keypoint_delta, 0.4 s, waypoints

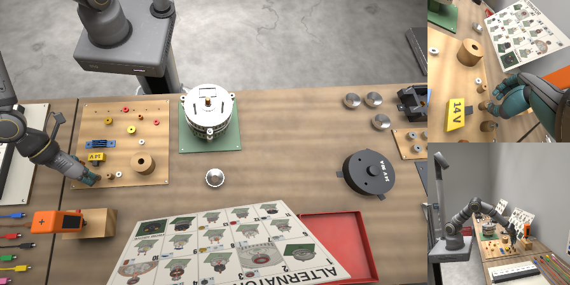R -339 619 134, 0 100 0, 74 0 -67, 20, tips 13 23 104, 20 56 105, 6 55 106. Base. Camera 674, 1 94 35, 100 -1 0

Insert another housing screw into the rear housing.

R499507500501501501501501501t500500500i501499500m500498499 B500501500
